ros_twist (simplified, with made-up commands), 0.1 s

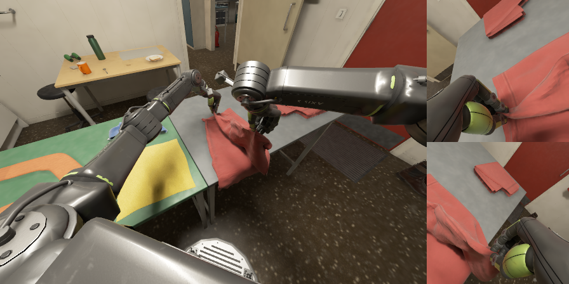R 482 3 1000, 0 0 -100, 87 -50 0, 0, tips 16 44 122, 21 57 125, 4 55 124, -13 52 122, -28 54 109. L 705 219 875, 0 0 -100, -83 55 -1, 0, tips 15 -39 125, 25 -50 125, 3 -50 125, -13 -47 122, -28 -48 109. Base. Head 18 48. Camera 99 26 1329, 64 21 -74, 31 -95 0

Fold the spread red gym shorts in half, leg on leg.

right_twist: {linear: {x: -0.052, y: 0.058, z: -0.052}, angular: {x: -0.01, y: 0.00, z: 0.10}}
right_gripper: {position: 0.000}
right_thumb: {thumb_x: 0.000, thumb_y: 0.000, thumb_z: 0.000}
right_index: {index_x: 0.000, index_y: 0.000, index_z: 0.000}
right_middle: {middle_x: 0.000, middle_y: 0.000, middle_z: 0.000}
right_ring: {ring_x: 0.000, ring_y: 0.000, ring_z: 0.000}
right_little: {little_x: 0.000, little_y: 0.000, little_z: 0.000}
left_twist: {linear: {x: -0.002, y: 0.022, z: -0.006}, angular: {x: 0.00, y: 0.00, z: 0.00}}
left_gripper: {position: 0.000}
left_thumb: {thumb_x: 0.000, thumb_y: 0.000, thumb_z: 0.000}
left_index: {index_x: 0.000, index_y: 0.000, index_z: 0.000}
left_middle: {middle_x: 0.000, middle_y: 0.000, middle_z: 0.000}
left_ring: {ring_x: 0.000, ring_y: 0.000, ring_z: 0.000}
left_little: {little_x: 0.000, little_y: 0.000, little_z: 0.000}
cmd_vel: {linear: {x: 0.000, y: 0.000}, angular: {z: 0.00}}
head: {pan: 0.00, tilt: 0.00}
